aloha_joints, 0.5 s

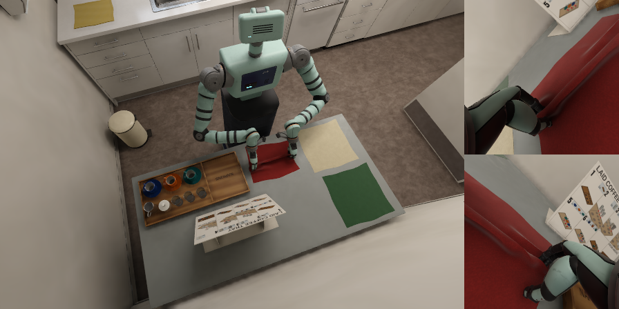R joints 30 33 -57 115 41 -114 119, 401 -118 856, 1 0 -100, 97 -25 1, 48, tips 12 9 105, 18 70 105, 3 70 105. L joints 31 36 -54 113 38 -95 96, 421 115 852, 0 -1 -100, -100 1 0, 0, tips 13 -33 104, 18 -42 105, 3 -41 105. Torso joints 321. Base. Camera 805 -366 2066, -38 11 -92, 31 95 -2
[0.535, 0.632, -0.950, 1.968, 0.666, -1.659, 1.667, 0.00, 0.013, -0.033, 0.104, 0.018, -0.042, 0.105, 0.003, -0.041, 0.105, 0.531, 0.576, -0.993, 2.009, 0.716, -1.991, 2.075, 0.60, 0.012, 0.009, 0.105, 0.018, 0.070, 0.105, 0.003, 0.070, 0.105, 0.321, 0.000, 0.000, 0.000]

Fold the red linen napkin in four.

[0.533, 0.632, -0.954, 1.960, 0.659, -1.649, 1.665, 0.00, 0.017, -0.059, 0.091, 0.016, -0.025, 0.096, 0.004, -0.034, 0.100, 0.532, 0.574, -0.999, 1.997, 0.705, -1.976, 2.071, 0.60, 0.012, 0.008, 0.105, 0.018, 0.070, 0.105, 0.003, 0.070, 0.105, 0.320, 0.000, 0.000, 0.000]
